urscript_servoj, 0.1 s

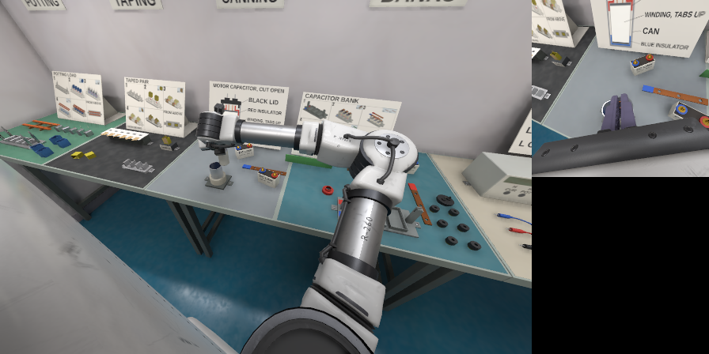R joints 8 108 -83 113 -116 70 73, 640 454 188, 56 49 -67, 67 -74 1, 4. Torso joints 587. Base. Camera 243 42 535, 64 37 -67, 50 -87 0
servoj([0.1342, 1.8873, -1.4557, 1.9683, -2.0254, 1.2301, 1.2670])
rq_move(245)
set_torso([0.587])
set_base([0.000, 0.000, 0.0000])

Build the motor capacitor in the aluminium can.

servoj([0.0441, 1.8945, -1.4838, 1.9029, -2.0350, 1.2384, 1.2863])
rq_move(255)
